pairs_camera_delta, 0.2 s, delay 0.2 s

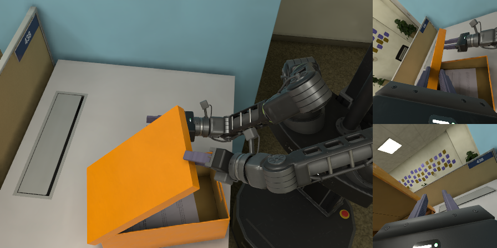R -118 1 1252, -99 -5 -10, -5 -59 80, 44. L 18 89 1004, -70 -7 72, 65 37 66, 28. Camera 1264, 3 -60 -80

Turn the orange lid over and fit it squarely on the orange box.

R: position x=-53 y=-62 z=+39 rotation rx=-11.7 ry=+2.1 rz=+3.6 | L: position x=+51 y=+27 z=+50 rotation rx=-1.5 ry=-9.3 rz=+7.1 grip=-28
